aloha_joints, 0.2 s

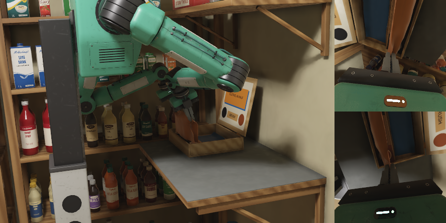R joints 59 2 -102 102 -149 76 18, 413 176 179, 37 27 -89, 93 -4 37, 3. L joints -17 22 6 128 12 -90 -83, 413 385 179, 38 15 -91, -93 3 -38, 3. Torso joints 917. Base. Camera -136 -1426 560, 26 94 -20, 96 -28 -5
[-0.292, 0.382, 0.106, 2.237, 0.210, -1.566, -1.442, 0.02, 1.025, 0.032, -1.775, 1.775, -2.604, 1.323, 0.319, 0.02, 0.917, 0.000, 0.000, 0.000]

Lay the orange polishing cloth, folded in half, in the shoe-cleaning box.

[-0.232, 0.405, 0.111, 2.122, 0.228, -1.519, -1.474, 0.03, 1.017, -0.009, -1.764, 1.635, -2.580, 1.220, 0.254, 0.03, 0.917, 0.000, 0.000, 0.000]
